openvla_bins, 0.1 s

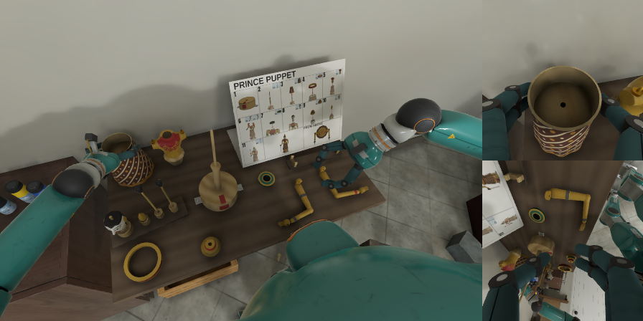R 217 33 609, -59 52 63, 41 85 -32, 35, tips 0 -26 145, 12 25 147, -12 26 147. L -380 -38 713, -8 -39 92, 100 -5 7, 87, tips 0 55 145, 12 -48 146, -12 -52 147. Base. Camera 709, 3 -57 -82

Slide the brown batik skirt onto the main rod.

128 128 128 128 128 128 70 128 128 128 128 128 128 128 128 128 128 125 124 128 128 128 143 128 127 128 128 129 128 128 129 128 128 128 128
